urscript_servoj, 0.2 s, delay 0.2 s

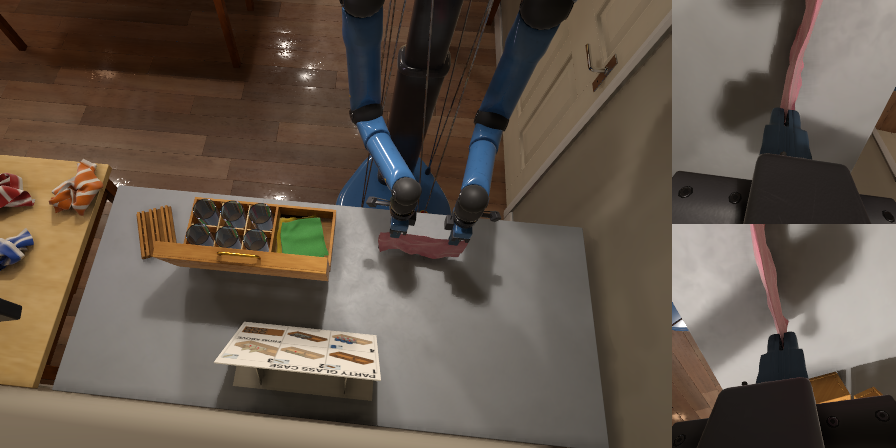R joints -23 8 99 -4 -101 -66, 480 -62 975, 13 -1 -99, 99 -4 13, 2. L joints -15 6 102 -2 -100 -78, 488 117 976, 14 0 -99, -99 4 -14, 2. Torso joints 825. Base. Camera 1004 -196 2255, -39 -4 -92, -9 100 0
servoj([-0.4013, 0.1434, 1.7322, -0.0621, -1.7559, -1.1432]) # right
rq_move(249) # right
servoj([-0.2550, 0.1092, 1.7786, -0.0401, -1.7497, -1.3686]) # left
rq_move(249) # left
set_torso([0.825])
set_base([0.000, 0.000, 0.0000])

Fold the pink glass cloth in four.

servoj([-0.4062, 0.1501, 1.7220, -0.0649, -1.7549, -1.1392]) # right
rq_move(255) # right
servoj([-0.2469, 0.1109, 1.7734, -0.0359, -1.7465, -1.3751]) # left
rq_move(255) # left
set_base([-0.019, -0.028, -0.0018])
